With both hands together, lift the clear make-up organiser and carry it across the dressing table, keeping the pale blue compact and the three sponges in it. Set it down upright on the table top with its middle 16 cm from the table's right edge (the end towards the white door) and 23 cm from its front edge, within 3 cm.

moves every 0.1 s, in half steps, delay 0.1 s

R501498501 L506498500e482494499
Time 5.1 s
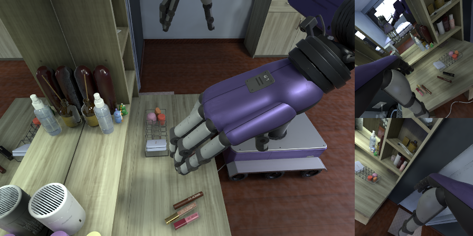C546 R518592476500600500400500494168t526481716i537682718m507683719r478684713l451681680e545527599 L532600320500600499600500507168t526519716i537317718m507317719r478316713l451319680e672578285

R503502494 L502502507504498501500
R501510487 L496508513510492501500
R500522477499502499500 L490514521516484501500
R497532469497502497500 L483516528521478501500
R495538462496502496500 L478518534525474503500
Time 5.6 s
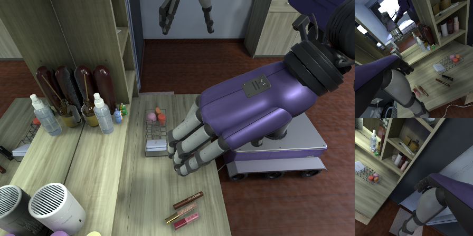C546 R517596473501600499400501495168t526481716i537682718m507683719r478684713l451681680e544529597 L530602324500600508599499515168t526519716i537317718m507317719r478316713l451319680e671580286

R494540458496502496500 L474522539530470504500
R494544455496504499500 L474524539533468504500
R494544455496504499500e497536463 L471524539534468505500
R494546455494502497500e498536467 L469520534534468505500
R492544453493502499500e498538467 L472520531533468504500
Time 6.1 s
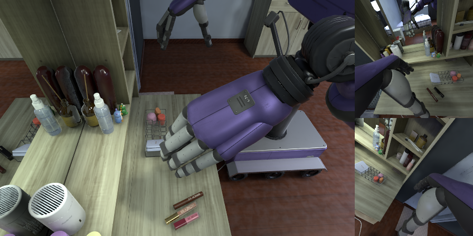C546 R515608461506600497400506497168t526481716i537682718m507683719r478684713l451681680e543536587 L521608336491593535590493542168t526519716i537317718m507317719r478316713l451319680e666592292

R492544456493504499500 L472520529530470504500
R495544456 L471522527530470504500
R492540456494502500500 L469518523531470502500
R495540456493502499500 L471520522531468502500
R494542458493504499500 L469520520531468502500
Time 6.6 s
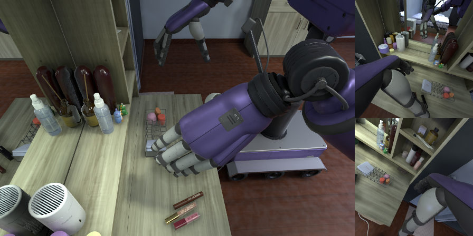C546 R513619449510599494400510499168t526481716i537682718m507683719r478684713l451681680e543544577 L512612344476579556575478563168t526519716i537317718m507317719r478316713l451319680e662608301

R494544458493504499500e505538466 L469522520530468504500
R491544455494504500500e507534465 L470522516530468504500
R492546453494504500500e508538463 L472522514533468504500
R492548453493504499500e508540463 L472524514533468504500
R492544456493504499500e509542465 L470524513531468502500
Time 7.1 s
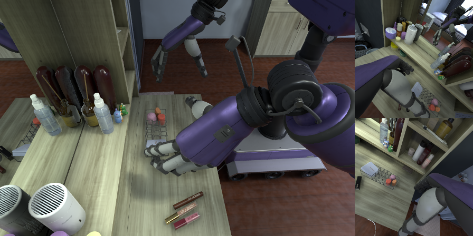C546 R511632436514599491401514502168t526481716i537682718m507683719r478684713l451681680e544551566 L501617349454559566554459573168t526519716i537317718m507317719r478316713l451319680e659624314

R494538460e511542466 L473522510528470502500
R494534463493502501500e510536470 L477518506525474503500
R497528472493502502500 L483516503520480503500
R497518483 L489510503513486501500
R500506492497502503500 L494502503506492500500
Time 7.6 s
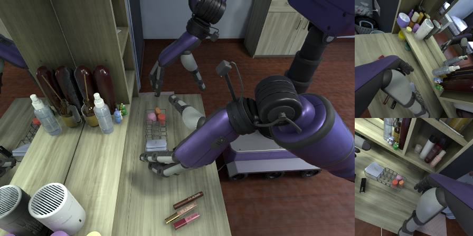C546 R509642427517598488402517503168t526481716i537682718m507683719r478684713l451681680e546558557 L493622351438542566538442572168t526519716i537317718m507317719r478316713l451319680e657637328

hold
hold
hold
hold
hold
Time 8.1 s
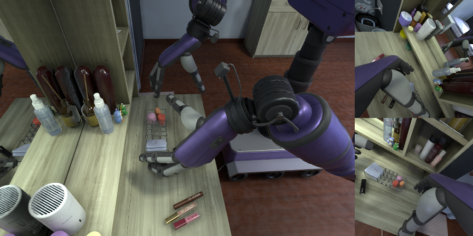C546 R508643426515598487401516503168t526481716i537682718m507683719r478684713l451681680e547559557 L493622351436541565536441572168t526519716i537317718m507317719r478316713l451319680e656638330

hold
R503496500 L504496499
hold
R504496499
hold
hold
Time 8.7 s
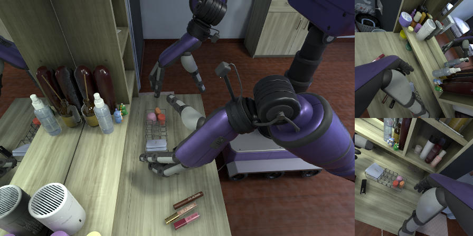C546 R509642426515598487401516503168t526481716i537682718m507683719r478684713l451681680e547559557 L493621351436542565536441572168t526519716i537317718m507317719r478316713l451319680e657638330

R501496499 L501498499504494501500
R500492497499500499500 L499498496511490503500
R499492499 L494500492516484501500
R496494499499502499500 L490502487518482501500
R496500496 L486504489520480503500
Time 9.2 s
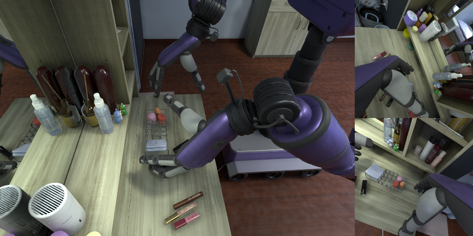C546 R508642425516598486401517503168t526481716i537682718m507683719r478684713l451681680e547559556 L492621349430536562530435570168t526519716i537317718m507317719r478316713l451319680e656640333

R497504494 L483510492521478501500
R497516489499500499500 L479518499521478501500
R496524484 L477522506520478503500
R498528482497502500500 L480526512517482503500
R501524479 L485524513513486501500e481516543
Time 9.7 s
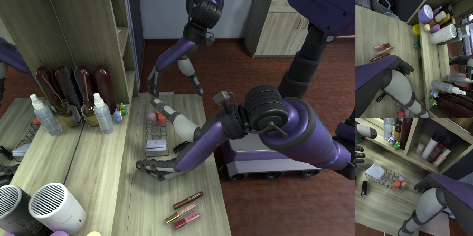C546 R507646422518597485402519504168t526481716i537682718m507683719r478684713l451681680e548561554 L485625348419523554519423561168t526519716i537317718m507317719r478316713l451319680e653647345

R503520480 L490520516508488500500e483510534
R503518480499500501500 L493516516506490500500
R503512480 L496514518
R504506479 L497506523
R507500473 L500500525
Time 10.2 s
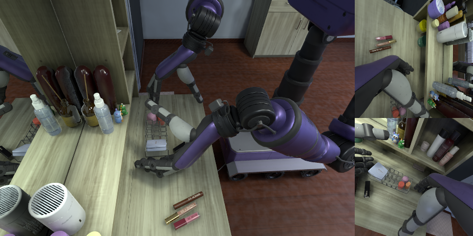C546 R507651417519597484402520504168t526481716i537682718m507683719r478684713l451681680e550565548 L482630352415519549515419557168t526519716i537317718m507317719r478316713l451319680e653651354

R507500473e511502466 L500498528
R505498477 L500500525
R503498483 L500500517
R503496489 L502498513
R504496487 L502498513
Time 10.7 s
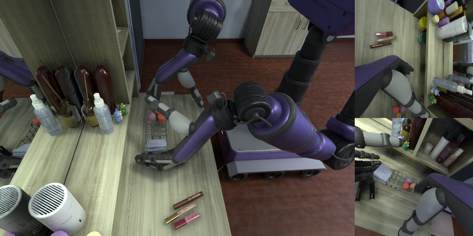C546 R507651411518597485402519505168t526481716i535683718m507683719r478684713l451681680e552564542 L482630357415520549514420558168t526519716i537317718m507317719r479315712l451319680e652653358

R506492491i503500500 L502496510
R508488494 L503490508r498503501
R510482496i505499501 L506484508l499502501
R511476497 L507478507r498505502
R511474497i506498501 L507476507r498506502
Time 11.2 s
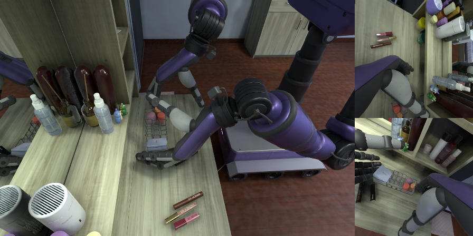C546 R507649410517597484402519506168t526482716i534684717m507683719r478684713l451681680e552563541 L482628358415521549514421559168t526518716i537317718m507317719r479312712l452318679e651652357

R513476498 L507476510r498507502l498502501
R511480497i506500500 L506480511l498501501
R510484496i506501500 L504486510r498508502
Lr498508502
Ri506504499 L502496507r498509502l499504503
